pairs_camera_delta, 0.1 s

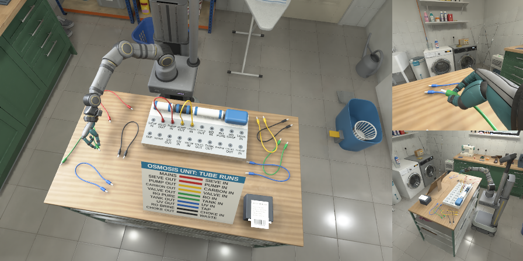R -480 71 1167, 48 82 31, -75 57 -34, 2, tips 15 29 104, 13 50 106, 5 38 53. Base. Camera 1191, 2 -45 -89

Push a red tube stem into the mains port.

position x=+1 y=+27 z=+51 rotation rx=+4.9 ry=-4.7 rz=-2.6 grip=-2 thumb thumb_x=+0 thumb_y=+13 thumb_z=-4 index index_x=+2 index_y=-12 index_z=-4 | base forward=+0 left=+0 turn_left=+0.0
